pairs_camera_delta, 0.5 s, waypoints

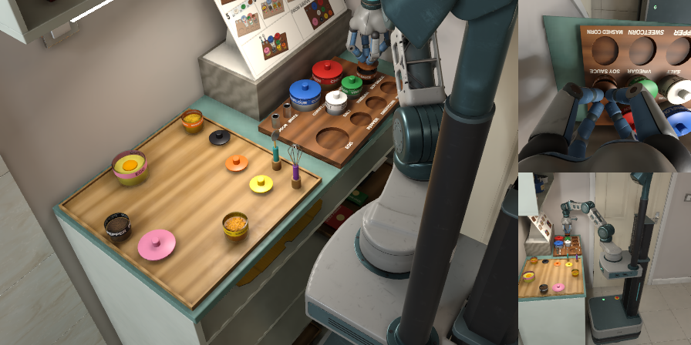R 302 -321 1569, 7 70 71, -99 14 -4, 11, tips 0 -16 156, 15 0 156, 0 14 156, -15 0 156. Base. Camera 1838, -7 -69 -72

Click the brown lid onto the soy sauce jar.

position x=-1 y=+11 z=+12 rotation rx=+0.2 ry=-0.3 rz=-0.4 grip=-11 thumb thumb_x=+0 thumb_y=+19 thumb_z=-11 index index_x=-31 index_y=+0 index_z=-22 middle middle_x=+0 middle_y=-31 middle_z=-22 ring ring_x=+32 ring_y=+0 ring_z=-22 | base forward=+0 left=+0 turn_left=+0.0
